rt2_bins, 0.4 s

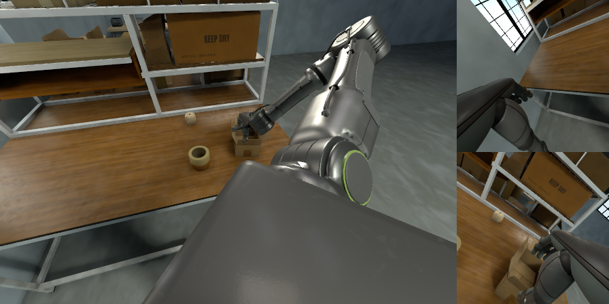R 370 -686 202, 17 -20 -96, 62 -74 27, 84, tips 18 5 148, 25 106 149, 5 106 149, -15 107 145, -33 108 129. L 730 265 267, 0 0 -100, -100 0 0, 114, tips 18 13 147, 25 -124 148, 5 -124 149, -15 -125 145, -33 -123 122. Camera 97 -72 744, 35 -60 -72, -86 -50 0

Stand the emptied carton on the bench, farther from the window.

0 131 130 131 128 128 128 68 128 128 128 128 128 128 128 128 128 128 128 128 129 126 129 128 128 128 128 128 128 0 128 128 128 128 128 128 128 128 128 128 128 128 128 128 128
